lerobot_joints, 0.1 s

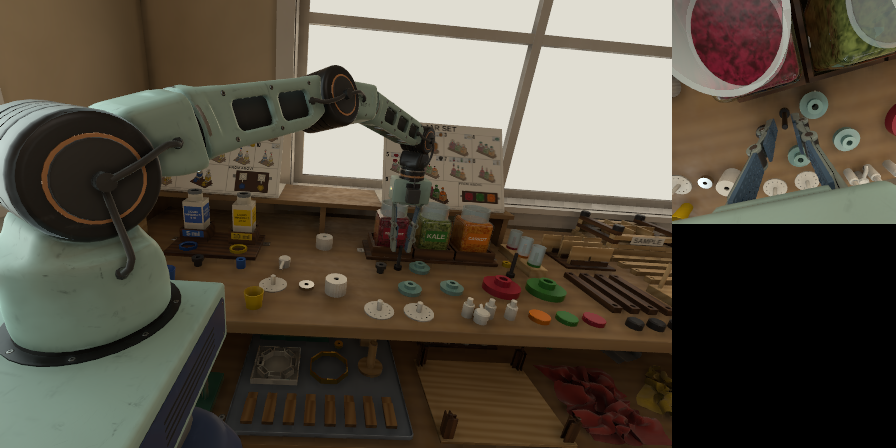R joints 34 74 -16 35 16 74 -44, 569 -440 939, -1 0 -100, 0 -100 0, 28. Torso joints 443. Base. Camera -255 -218 1289, 94 -4 -35, -2 -100 8
{"j1.pos": 34.3, "j2.pos": 73.5, "j3.pos": -16.2, "j4.pos": 34.5, "j5.pos": 15.7, "j6.pos": 73.8, "j7.pos": -43.6, "grip.pos": 20, "t1.pos": 442.8, "forward.pos": 0.0, "left.pos": 0.0, "turn_left.pos": 0.0}

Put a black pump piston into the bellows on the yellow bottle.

{"j1.pos": 34.3, "j2.pos": 74.0, "j3.pos": -16.1, "j4.pos": 35.3, "j5.pos": 15.7, "j6.pos": 72.3, "j7.pos": -43.7, "grip.pos": 20, "t1.pos": 442.9, "forward.pos": -0.1, "left.pos": -0.2, "turn_left.pos": 0.0}
